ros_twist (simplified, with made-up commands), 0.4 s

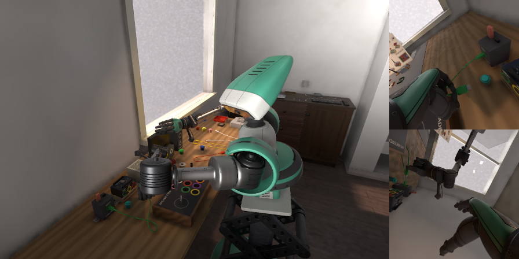R 545 -59 279, 85 51 -14, -44 83 36, 96, tips 15 -12 123, 21 106 124, 4 106 125, -13 107 122, -28 104 102. L 487 196 69, 9 0 -100, 4 -100 0, 0, tips 17 -37 106, 19 -53 108, 7 -45 63, -10 -42 56, -22 -42 51. Base. Camera 24 821 746, 31 -86 -41, -94 -34 0

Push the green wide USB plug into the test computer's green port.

right_twist: {linear: {x: 0.000, y: 0.000, z: 0.000}, angular: {x: 0.00, y: 0.00, z: 0.00}}
right_gripper: {position: 0.096}
right_thumb: {thumb_x: 0.000, thumb_y: 0.000, thumb_z: 0.000}
right_index: {index_x: 0.000, index_y: 0.000, index_z: 0.000}
right_middle: {middle_x: 0.000, middle_y: 0.000, middle_z: 0.000}
right_ring: {ring_x: 0.000, ring_y: 0.000, ring_z: 0.000}
right_little: {little_x: 0.000, little_y: 0.000, little_z: 0.000}
left_twist: {linear: {x: 0.000, y: -0.010, z: -0.015}, angular: {x: 0.00, y: 0.00, z: 0.00}}
left_gripper: {position: 0.000}
left_thumb: {thumb_x: 0.000, thumb_y: 0.000, thumb_z: 0.000}
left_index: {index_x: 0.000, index_y: 0.000, index_z: 0.000}
left_middle: {middle_x: 0.000, middle_y: 0.000, middle_z: 0.000}
left_ring: {ring_x: 0.000, ring_y: 0.000, ring_z: 0.000}
left_little: {little_x: 0.000, little_y: 0.000, little_z: 0.000}
cmd_vel: {linear: {x: 0.000, y: 0.000}, angular: {z: 0.000}}
